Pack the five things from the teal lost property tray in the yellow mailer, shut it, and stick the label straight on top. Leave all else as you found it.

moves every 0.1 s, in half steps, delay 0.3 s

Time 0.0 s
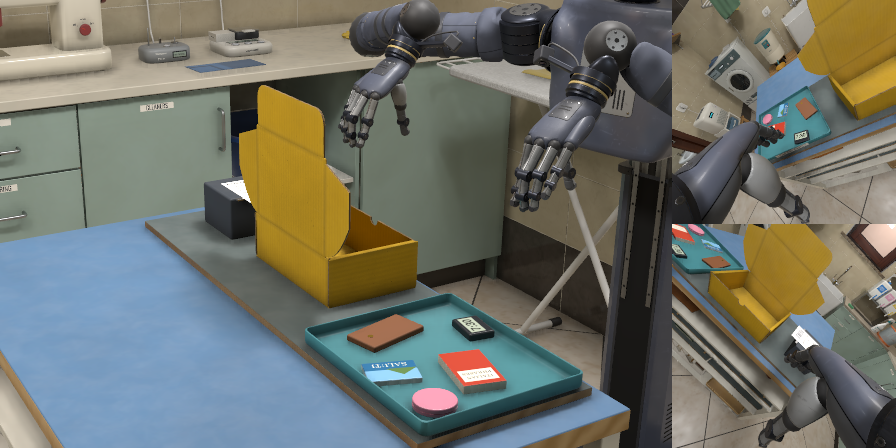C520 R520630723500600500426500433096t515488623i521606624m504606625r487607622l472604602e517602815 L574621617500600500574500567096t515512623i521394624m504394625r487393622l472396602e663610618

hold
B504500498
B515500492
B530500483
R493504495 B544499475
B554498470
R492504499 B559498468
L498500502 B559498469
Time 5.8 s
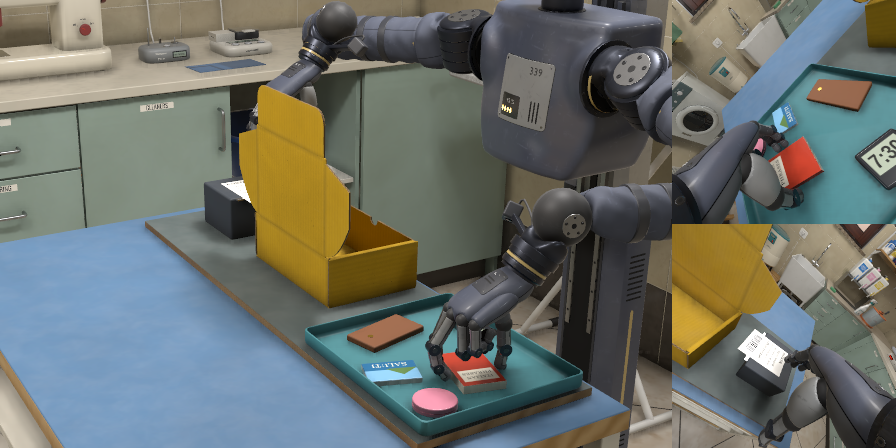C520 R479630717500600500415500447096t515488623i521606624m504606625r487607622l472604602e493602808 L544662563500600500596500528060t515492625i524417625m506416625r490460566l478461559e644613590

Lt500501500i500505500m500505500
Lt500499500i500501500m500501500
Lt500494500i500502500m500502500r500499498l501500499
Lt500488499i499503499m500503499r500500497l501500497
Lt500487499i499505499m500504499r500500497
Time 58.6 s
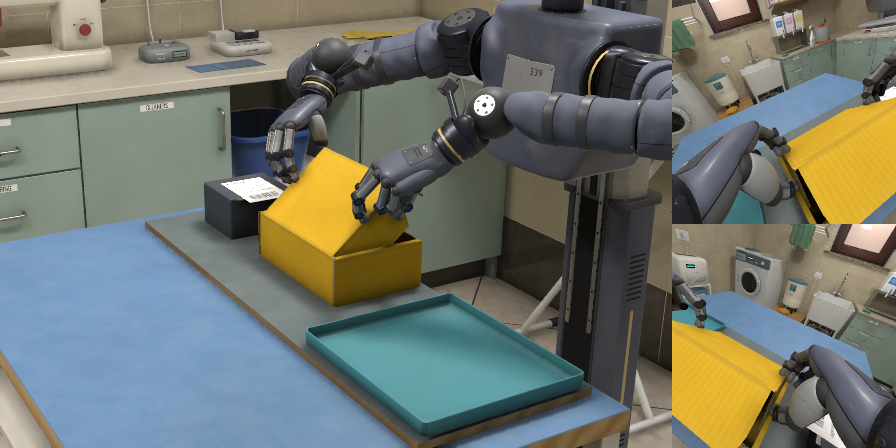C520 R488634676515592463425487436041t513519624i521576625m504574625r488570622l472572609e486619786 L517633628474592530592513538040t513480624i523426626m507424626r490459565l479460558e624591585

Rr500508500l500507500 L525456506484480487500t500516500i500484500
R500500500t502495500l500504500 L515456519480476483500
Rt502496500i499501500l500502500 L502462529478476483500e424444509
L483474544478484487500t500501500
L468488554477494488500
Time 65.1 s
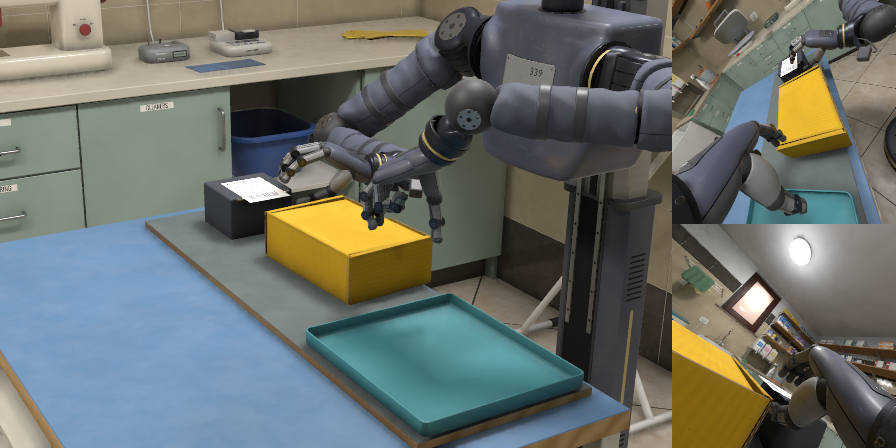C520 R482646692417550475452413486037t515520624i521572625m504572625r488573622l472575609e500647781 L525634616500600500582500443086t515504624i524403625m506403626r491460566l478461560e621587585

R494500499t500504500i500495500r500494500l500495500
Rt500504500i500495500m500495500r500494500
R500500500t500504500i500494500m500495500r500494500l500495500
Rt500504500i500494500m500495500r500494500l500495500
Rt500504500i500494500m500495500r500494500l500495500
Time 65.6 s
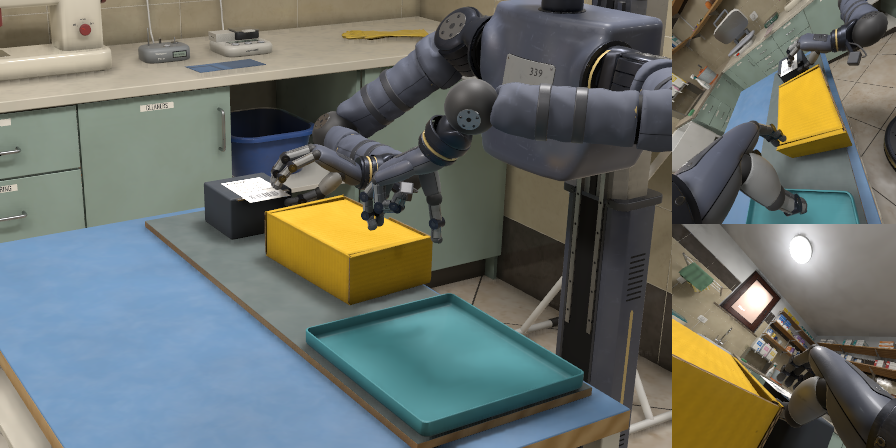C520 R478646691417550476452413486023t515527624i521564626m504565625r488563622l473568609e499646781 L525634616500600500582500443086t515504624i524403625m506403626r491460566l478461560e621587585

Rt500504500i500494500m500495500r500494500l500494500
Rt500504500i500494500m500495500r500494500l500494500
Rt499505500i500494500m500495500r500495499l500494500
Rt499505500m500495500l500494500
Rt500505500i499497499m500495500
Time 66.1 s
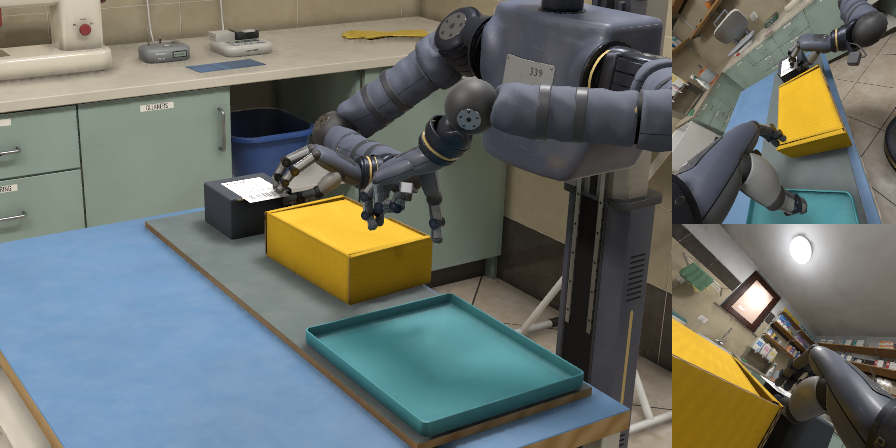C520 R478646691417550476452413486009t516532624i521555626m504557625r487554622l472559610e499646781 L525634616500600500582500443086t515504624i524403625m506403626r491460566l478461560e621587585

Rt500505500
Rt500506500m500499500
Rt501505498i500496499m500499499r500496500l500496500
Rt501509496i500494498m500497498
Rt501512495i500492497m500495497r500498499
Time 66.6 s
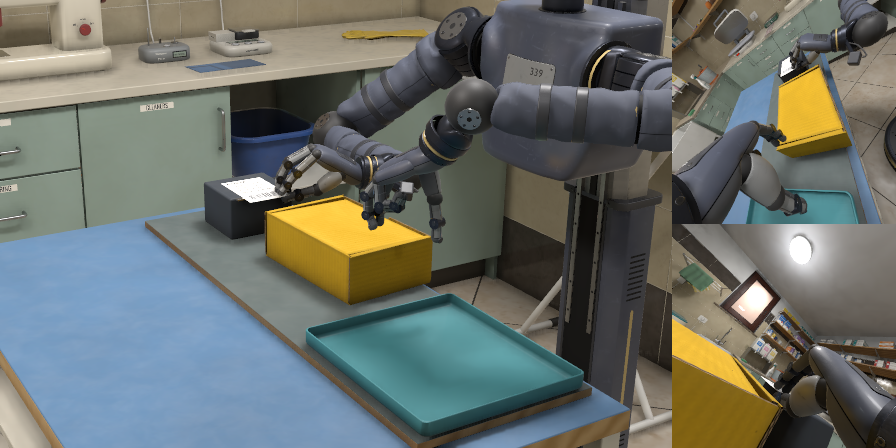C520 R478646691417550476452413486001t515536625i521552626m504553626r487551621l472553610e499646781 L525634616500600500582500443086t515504624i524403625m506403626r491460566l478461560e621587585

Rm500496498r501498499
hold
R500500500
R500496500
R500488502
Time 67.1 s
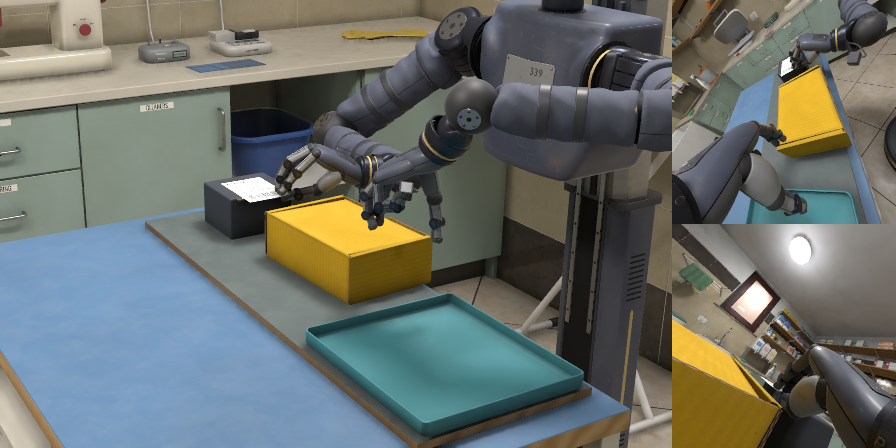C520 R478646691417550476452413486000t515538624i522550625m504552625r488550622l472549610e499646781 L525634616500600500582500443086t515504624i524403625m506403626r491460566l478461560e621587585

R498474502500498500500
R495460503500494500500
R489440504502482498500e477452533
R483428504507470497500e471428556
R488432498507464497500e478424563
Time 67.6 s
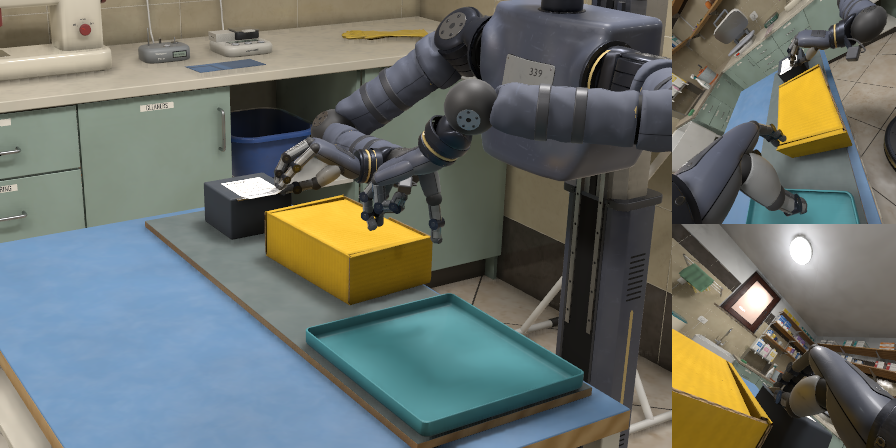C520 R477641691417550474452413485000t515539624i522550625m504551625r488549622l472549610e498644782 L525634616500600500582500443086t515504624i524403625m506403626r491460566l478461560e621587585

R499450492505462497500e489434559
R512468486505462497500
R523482481507462497500
R530490476507462497500
R532496475507462497500
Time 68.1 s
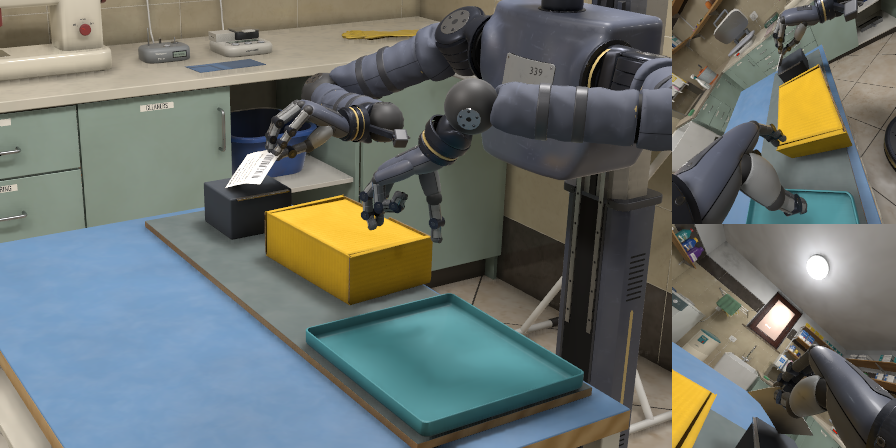C520 R477627689430554453457416466000t515539624i522550625m504551625r488549621l472549610e493627796 L525634616500600500582500443086t515504624i524403625m506403626r491460566l478461560e621587585

R532500475507462497500
R531500472507462497500
R531498472505462495500t501509497r500498499
R532498473505462495500
R532498473507462497500e492472501
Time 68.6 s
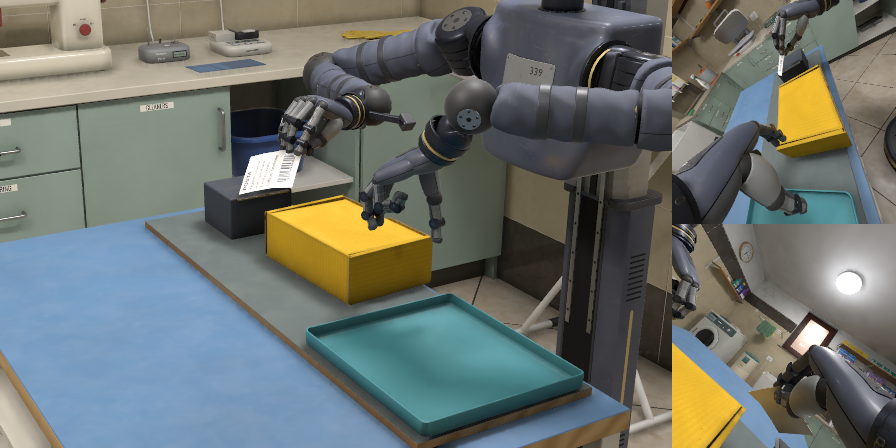C520 R487626680454560435472420446000t515539624i522550625m504551625r488549621l472549610e494620803 L525634616500600500582500443086t515504624i524403625m506403626r491460566l478461560e621587585

R533498471507462497500e487468494
R533498471507462497500e487476490
R533498471507462497500e486478486
R531498470507462497500e481468479
R531498470505462495500e478460472
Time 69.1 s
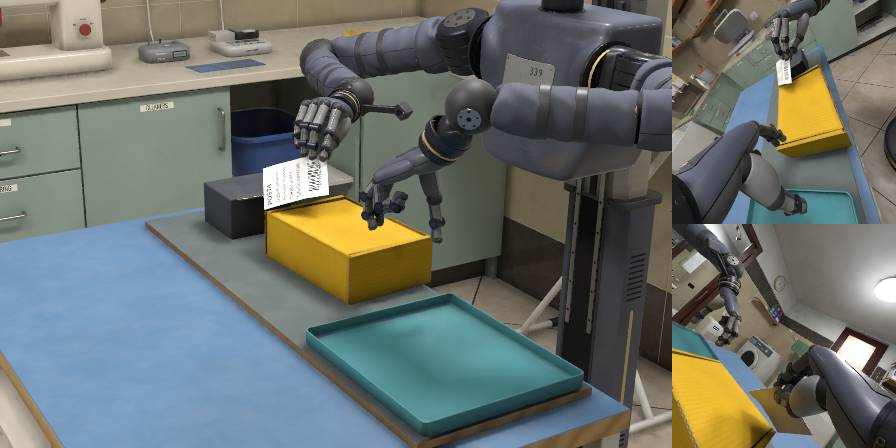C520 R497625672481566427491425435000t515539624i522550625m504551625r488548621l472549610e491613802 L525634616500600500582500443086t515504624i524403625m506403626r491460566l478461560e621587585

R533500469507462495500
R533500469507462497500
R531500470507462497500
R528506476507464497500
R520526491505470497500
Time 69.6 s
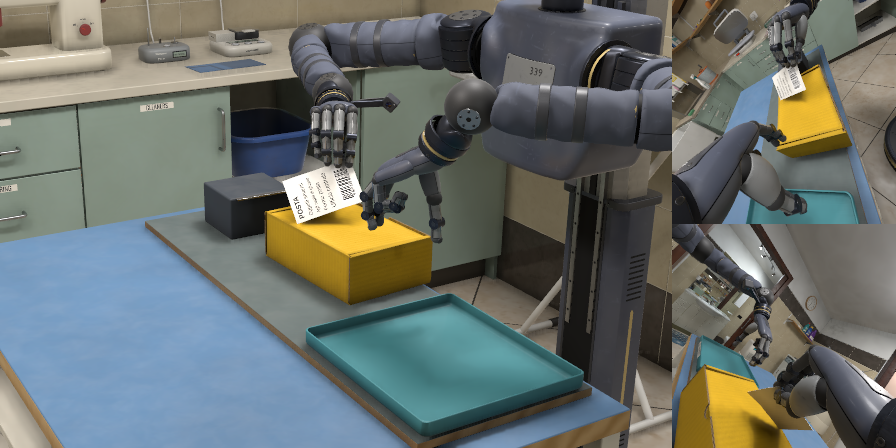C520 R505625665506569428510428431000t515539624i522550625m504551625r488548621l472549610e485602794 L525634616500600500582500443086t515504624i524403625m506403626r491460566l478461560e621587585

R511546508504480499500
R502546516502490498500
R498534516
R497518510
hold
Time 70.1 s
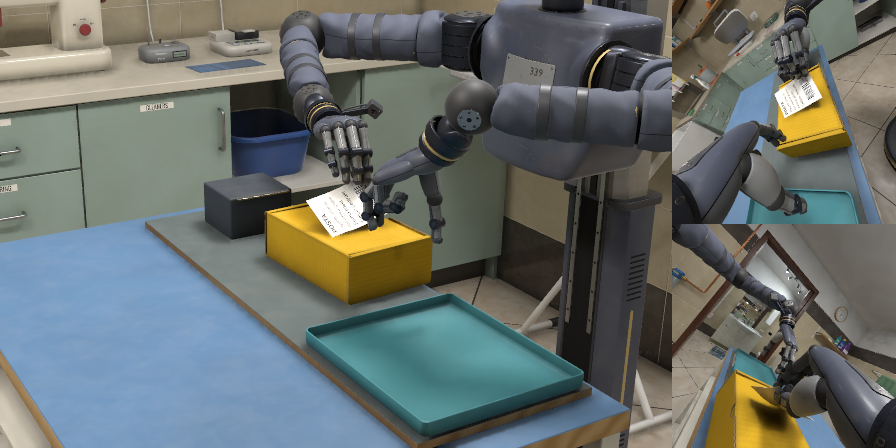C520 R510634664524572435524430432000t515539624i522550625m504551625r488548621l472549610e483598787 L525634616500600500582500443086t515504624i524403625m506403626r491460566l478461560e621587585

hold
hold
R500504502500502500500 L492502511t500496500i500505500m500504500
R499506504500504500500 L480502523t500488500i500513500m500511500
R499508506 L468504538500498500500t500488500i500512500m500511500e463488503
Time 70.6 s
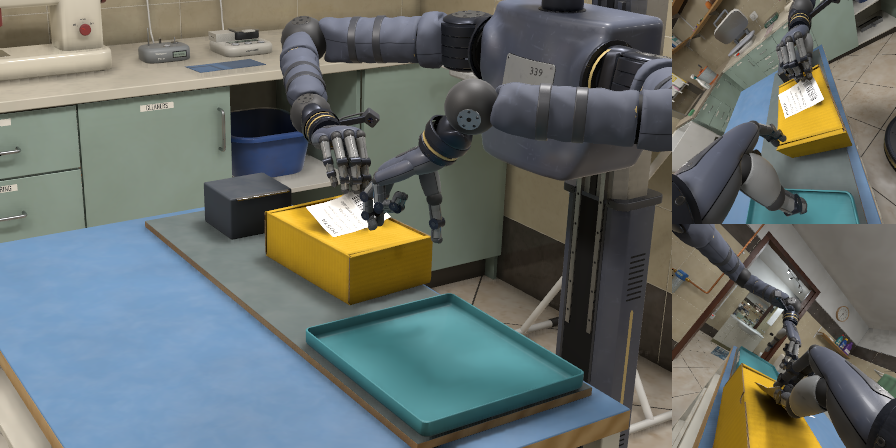C520 R510635665524572435524430432000t515539624i522550625m504551625r488548621l472549610e483600788 L525634616500600500582500443086t515504624i524403625m506403626r491460566l478461560e621587585

R497510506 L461506547t500489500i500512500m500512500e453484505
R497512506t500508497i498493497m500499499r500498499 L458508552500498500500t500489500i500512500m500512500
R497512506 L456508552498496500500t500490500i500512500m500512500
R497510504 L456508552t500490500i500507500m500511500
R500510502 L458506552500498500500t500491500i500505500m500506500
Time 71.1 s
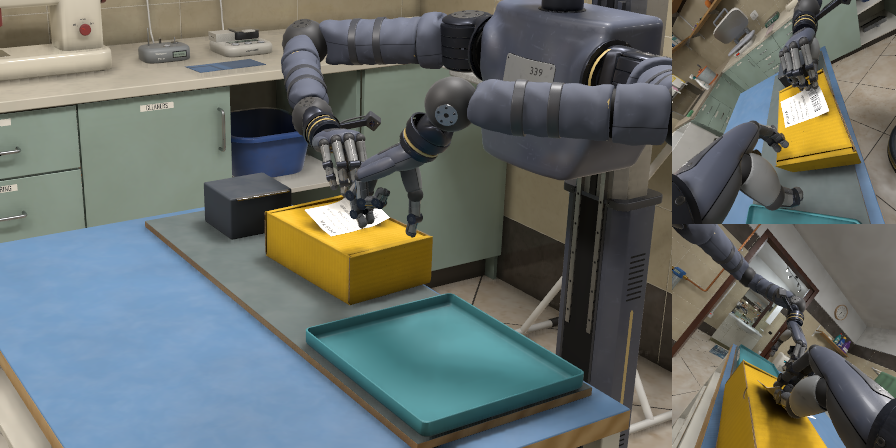C520 R509638666523572434523430432000t515539624i521550625m504551625r488547621l472549610e484602790 L516636627500600500583500445049t515487625i524423625m506421626r491460566l478461560e611585586

R500508500 L458506552500496500500t500497500i500503500m500504500e441490517
L456508550500496500500t500497500e442486520
L458508552t500497499i500503500m500503499l501500499e440488523
L458508550500498500500t500498500i500501500m500500499
L468514540
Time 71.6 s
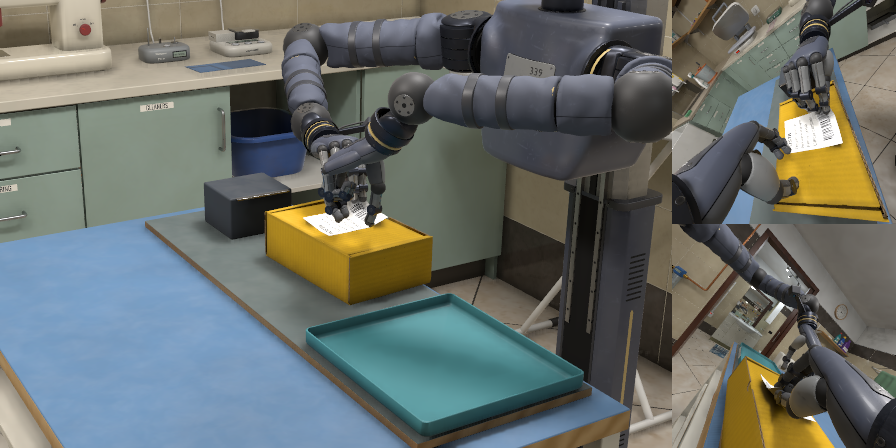C520 R509640666523572434523430432000t514539624i520550625m504551624r488547620l472549610e484604790 L505638639501600499585499447033t515478625i524430625m506430626r491460566l478461560e595582590

L478520525500498500500i500499500m500499500
L490522513
L497522504
R502500500 L502518500
L502512500
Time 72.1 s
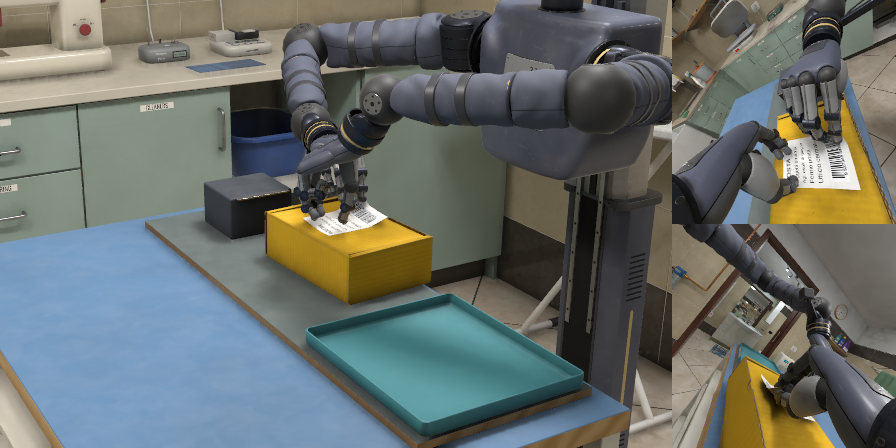C520 R509640666523572434523430432000t514539624i520550625m504551624r488547620l472549610e484604790 L497643649502600499586498448031t515476625i524430625m506430625r491460566l479461559e584582595

L502510498
Lm500499501
hold
hold
R500498500t501504499i500497499m500499500 Li500498500
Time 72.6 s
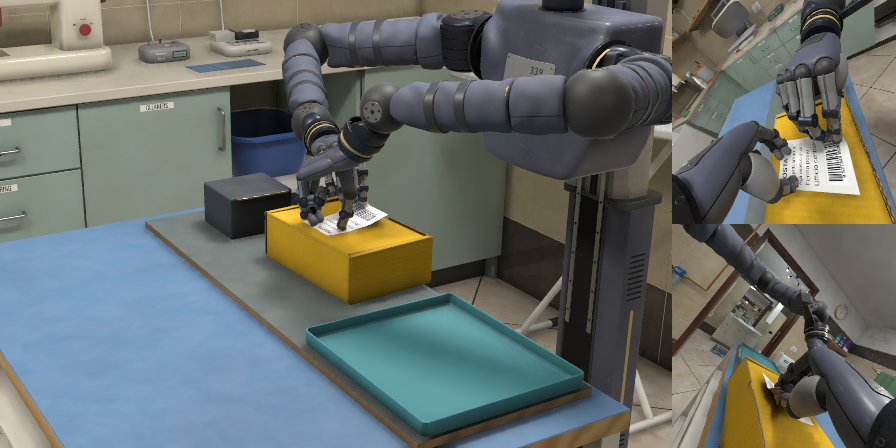C520 R509640667522572434523430432000t514539624i520550625m504551624r488547620l472549610e484604790 L497644649500600500586499448030t515476625i524431625m506431625r491460566l479461559e584584595

R500496500t500501500i500501500m500499500r500499500 Li500498501
Rt500498500i500502500m500502500r500502500l500502500
Rt500497500i500503500m500503500r500504500l500503500 Lm500498502
R500498500t500496500i500504500m500505500l500505500
R502496502t500492500i500511500m500510500r499513501l500512501
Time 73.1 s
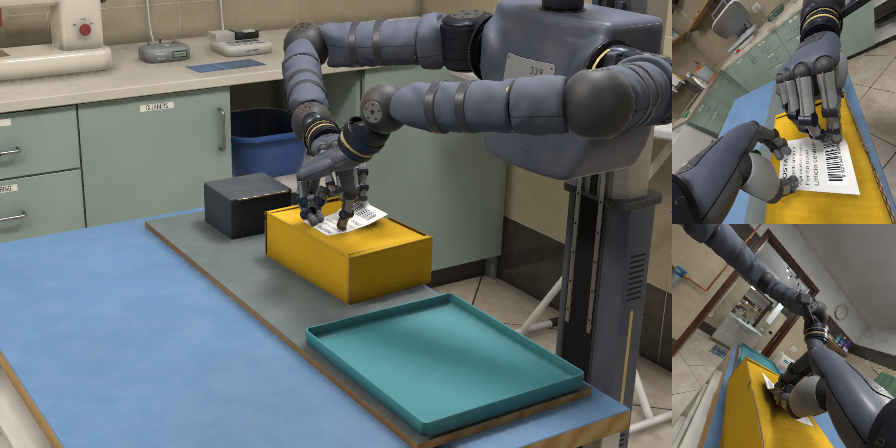C520 R509639667523572434523430432000t514537624i520551625m504552624r488547620l472550609e484604790 L497644649500600500586500448030t515476625i523431625m506431625r491460566l479461559e584584594

R503494507t501481500i500517500m500518500r499523502l501518500 Li501498500
R506492511t502477499i500516500m500514500r500519501l500516500 Li501497500
R512490516t504480499i501513501m500512501l500513499
R515488520t503490500r501506500l500509499
R515482522t500504501 Lm500497502
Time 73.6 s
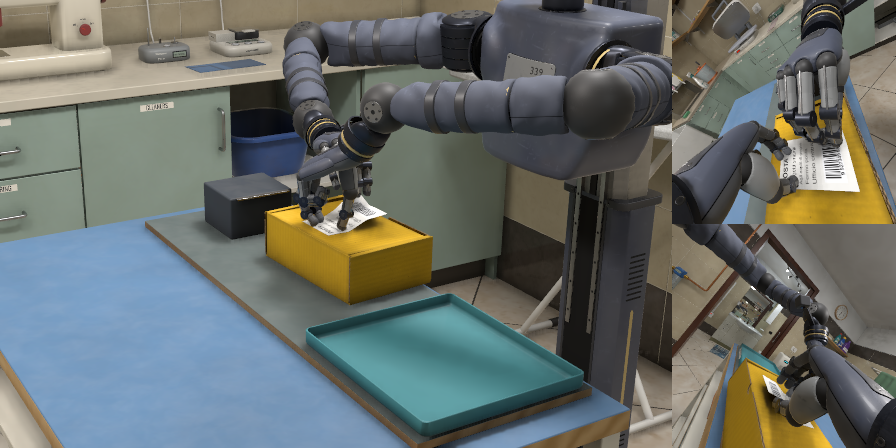C520 R511638668523572434523430432039t514516624i520570625m504570625r487570622l472570610e485603792 L497644649500600500586500448030t515476625i524430625m506431625r491460566l479461559e584584594

R516474529t499509501i500501500 Lm500496502
R512466552
R509464576 L503510505
R505468574 L514508524495500493500i500499501
R504478555500500500500 L531508547494500487500m501495502e481472515
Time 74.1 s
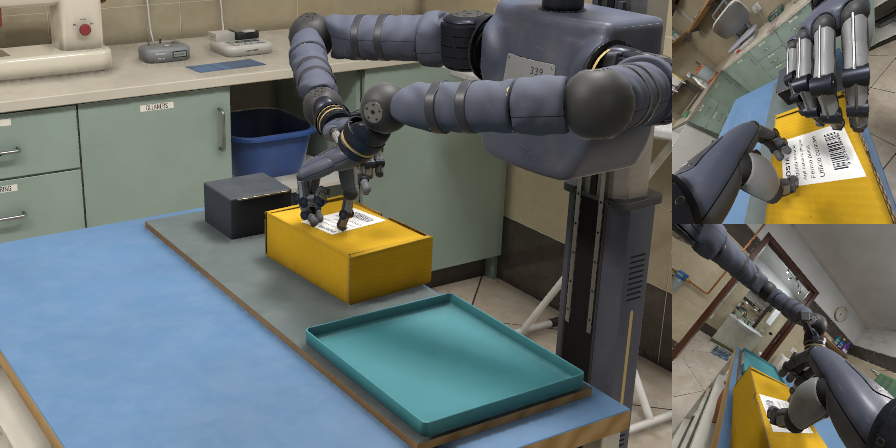C520 R515631679522572434523430432041t515518624i521575626m504574625r488574622l473577609e488598800 L497644649500600500586500448030t515476625i524429625m506431625r491460566l479461559e584584594

R499490530 L548508556496500489500
L561510552m501496501
R500500498 L566510544i500500499
L562510534
L550510504
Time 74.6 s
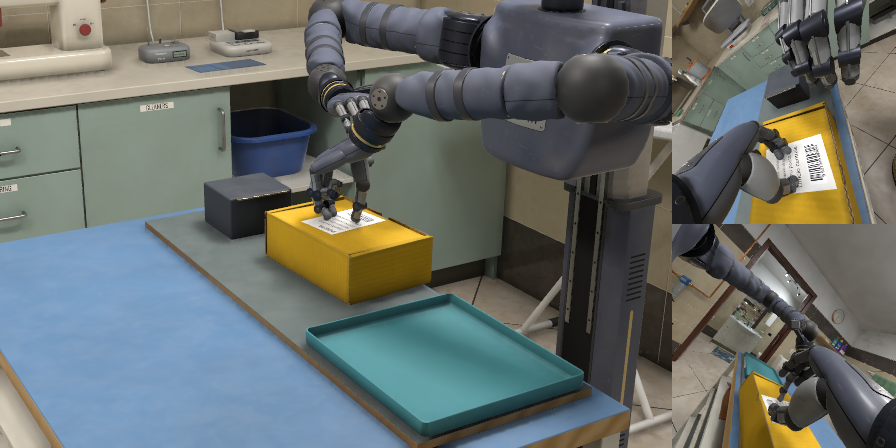C520 R515627689522572434523430432040t515519624i521575626m504574625r488574622l473577609e496593813 L507644660504600497586494449032t515476625i524429626m506428626r491460566l479461559e584578596

L534508473i500501500m500499501
L503508456m500501501e524502489
L471508451m500502501
L447506451m500502501
L438506454
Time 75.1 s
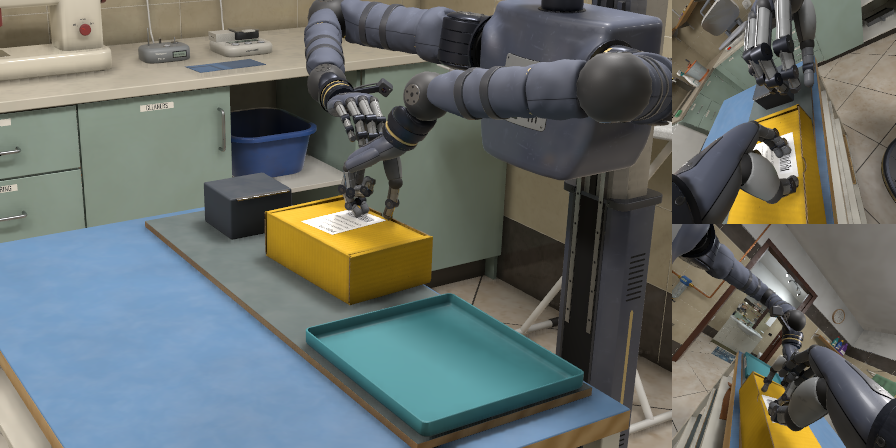C520 R516627689522572434523430432040t515519624i521575626m504574625r488574622l473577609e496593813 L514644657505600497586494449031t515476625i524430625m507429625r491460566l479461559e590578593

L440504454
L451504452m500496502
L483506453i500498501
L517508456m499495502e526502488
L543508482m499495501
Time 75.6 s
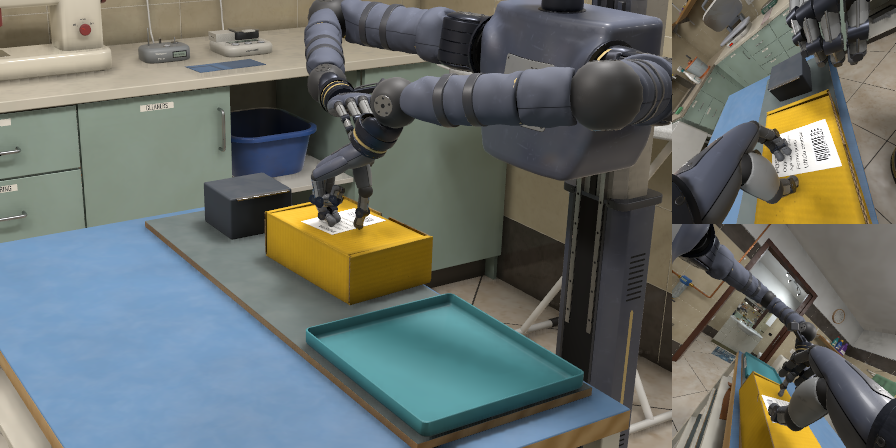C520 R516627689522572434523430432040t515519624i521575626m504574625r488574622l473577609e496593813 L501644647505600497585494448029t515476625i524431625m507433625r491460566l479461559e586582594

L554510514
L561512536
L564510542i500501500m500500501
L564510542
L559510539i500501500m501500501e517490496
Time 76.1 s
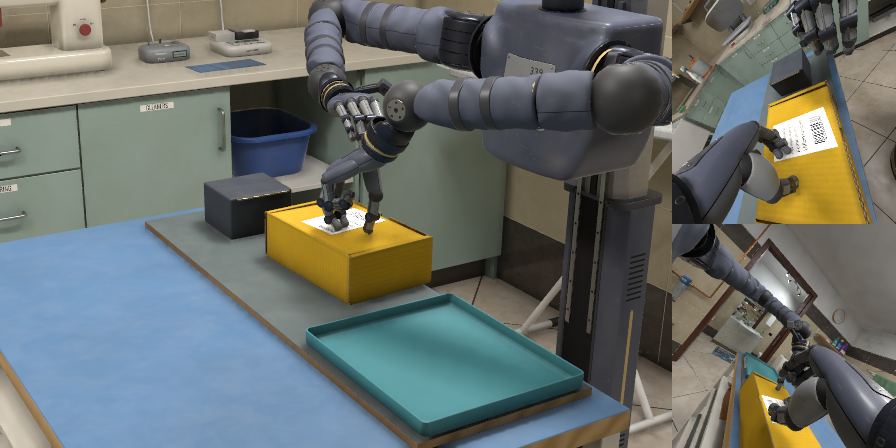C520 R516627688522572434523430432040t515519624i521575626m504574625r488574622l473577609e496593813 L512644647504600497586495449032t515476625i524430626m506428625r491460566l479461559e594581591

L542504527i500500499m501500500e510486500
L526494514
L516472502
L514450488m500501500
L523444469
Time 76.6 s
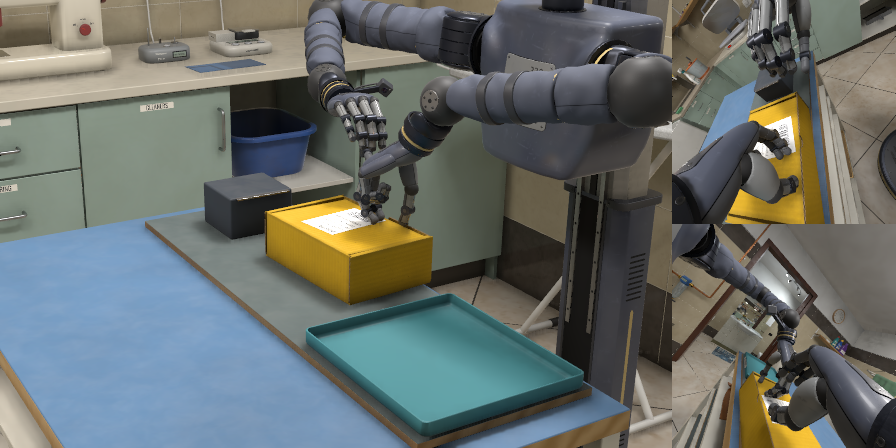C520 R515627688522572434523430432040t515519624i521575626m504574625r488574622l473577609e496593813 L523643654506600497586494449031t515476625i523431625m506429626r491460566l479461559e598578590

L533448454
L539454445
L539458445
L531466456
L523474469
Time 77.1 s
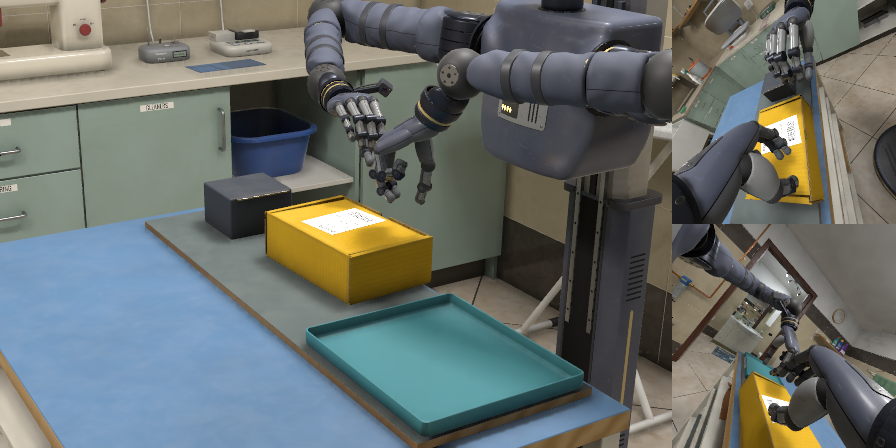C520 R516627689522572434523430432040t515519624i521575626m504574625r488574622l473577609e496593813 L529630645505600497586494449031t515476625i523430625m506430626r491460566l479461559e612576588

L511486483
hold
hold
hold
L500500500
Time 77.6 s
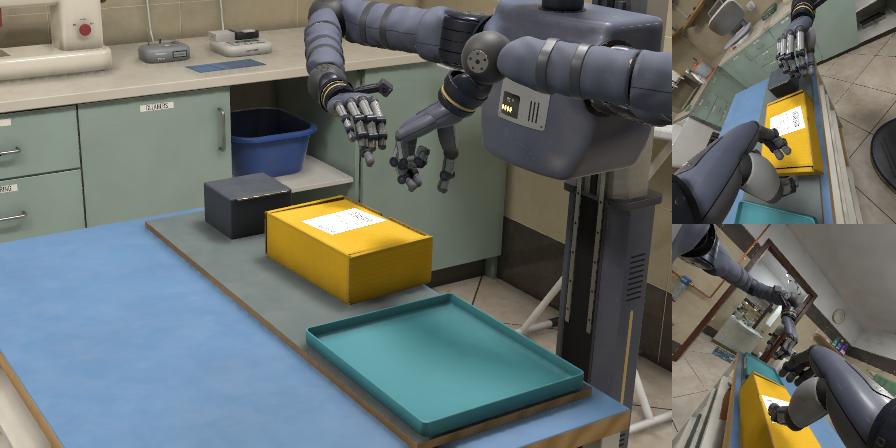C520 R516627689522572434523430432040t515519624i521575626m504574625r488574622l473577609e496593813 L534625638506600497586494449031t515476625i523430625m506430626r491460566l479461559e621577587

hold
hold
hold
hold
hold
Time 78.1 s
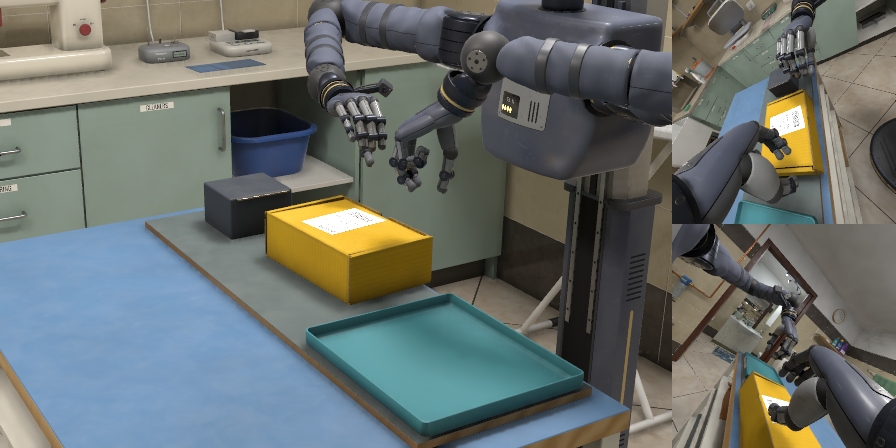C520 R516627688522572434523430432040t515519624i521575626m504574625r488574622l473577609e496593813 L534625638506600497586493449031t515476625i523430625m506430626r491460566l479461559e621577587

hold
hold
hold
hold
hold
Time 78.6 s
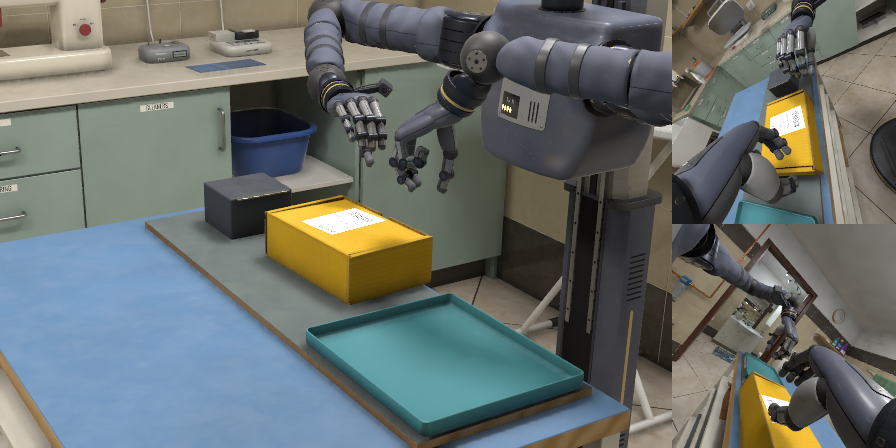C520 R515627688522572434523430432040t515519624i521575626m504574625r488574622l473577609e496593813 L534625638506600497586493449031t515476625i523430625m506430626r491460566l479461559e621577587

done
